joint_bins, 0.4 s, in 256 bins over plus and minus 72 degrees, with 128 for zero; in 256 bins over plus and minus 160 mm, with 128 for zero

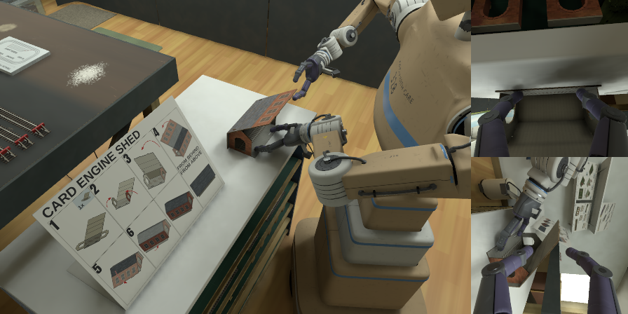R joints -12 82 -31 132 11 16 54, 333 -199 152, 52 85 -10, 10 6 99, 54, tips 0 -36 146, 0 35 147. L joints 66 -3 -106 94 -16 -71 17, 418 -107 14, 74 -38 -56, 47 88 2, 88, tips 0 53 146, 0 -52 147. Torso joints 464. Base. Camera 460 736 807, 5 -69 -72, -100 -6 0

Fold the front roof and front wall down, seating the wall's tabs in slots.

139 116 127 129 115 119 116 62 128 138 128 128 118 128 128 128 128 128 128 128 128 149 128 128 128 128 128 128 128 128 128 128
